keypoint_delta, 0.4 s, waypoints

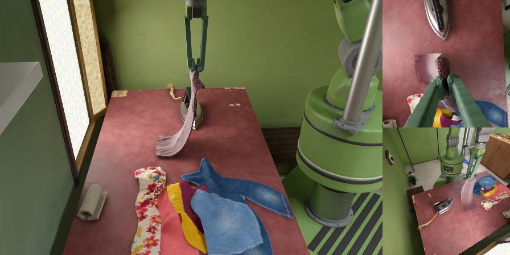R 14 509 1218, 0 100 0, 100 0 5, 3. Camera 1638, 0 54 84, 100 1 0

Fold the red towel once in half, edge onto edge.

R482429499505500500496500499
